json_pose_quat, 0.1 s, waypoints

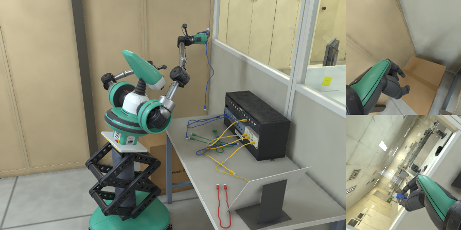R 702 99 1388, 87 48 14, 48 -88 2, 2, tips 14 35 124, 16 59 126, 6 45 63, -10 43 56, -22 42 51. L 490 345 961, 14 -17 -98, -76 -65 0, 14, tips 15 -27 124, 15 -68 126, 6 -43 74, -10 -40 66, -21 -39 59. Base. Camera -757 -1633 1776, 51 75 -41, 83 -56 0
{"right": {"position": [0.702, 0.099, 1.388], "rotation": [0.183, -0.635, -0.170, -0.731], "gripper": 0.002, "thumb": [0.014, 0.035, 0.124], "index": [0.016, 0.059, 0.126], "middle": [0.006, 0.045, 0.063], "ring": [-0.010, 0.043, 0.056], "little": [-0.022, 0.042, 0.051]}, "left": {"position": [0.490, 0.345, 0.961], "rotation": [0.048, 0.902, -0.418, 0.100], "gripper": 0.014, "thumb": [0.015, -0.027, 0.124], "index": [0.015, -0.068, 0.126], "middle": [0.006, -0.043, 0.074], "ring": [-0.010, -0.040, 0.066], "little": [-0.021, -0.039, 0.059]}, "base": [0.000, 0.000, 0.000]}

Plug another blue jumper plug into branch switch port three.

{"right": {"position": [0.703, 0.099, 1.388], "gripper": 0.000, "thumb": [0.016, 0.046, 0.120], "index": [0.018, 0.045, 0.121], "little": [-0.021, 0.041, 0.052]}, "left": {"position": [0.490, 0.346, 0.962], "rotation": [0.048, 0.902, -0.418, 0.101], "gripper": 0.013, "thumb": [0.015, -0.026, 0.124]}}
